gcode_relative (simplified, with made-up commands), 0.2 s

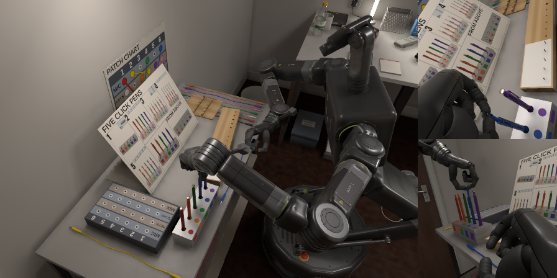R 375 112 855, 3 89 -45, 86 20 46, 4, tips 17 33 106, 18 61 108, 6 43 74, -10 40 66, -21 39 60. L 555 320 951, 6 1 -100, -50 87 -2, 0, tips 18 -36 106, 19 -54 107, 6 -45 64, -10 -42 57, -22 -41 52. Base. Camera 442 915 1695, 10 -71 -70, -99 -14 0

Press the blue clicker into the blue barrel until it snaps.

T2 G91 G1 X-0.2 Y-0.7 Z-12.3
